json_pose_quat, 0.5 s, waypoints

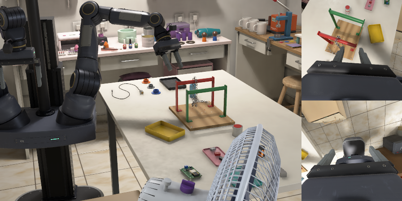R 445 12 1078, 0 0 -100, 0 -100 0, 110. L 98 595 1006, 54 28 -79, 43 -90 -2, 46. Camera 1861 317 1525, -93 9 -35, 11 99 -3
{"right": {"position": [0.445, 0.012, 1.078], "rotation": [0.000, 1.000, 0.000, -0.001], "gripper": 0.110}, "left": {"position": [0.098, 0.595, 1.006], "rotation": [0.082, -0.924, -0.206, -0.312], "gripper": 0.046}}

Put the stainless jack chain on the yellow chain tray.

{"right": {"rotation": [0.000, 1.000, 0.000, 0.000]}, "left": {"position": [0.063, 0.650, 0.949], "rotation": [0.101, -0.891, -0.242, -0.370]}}
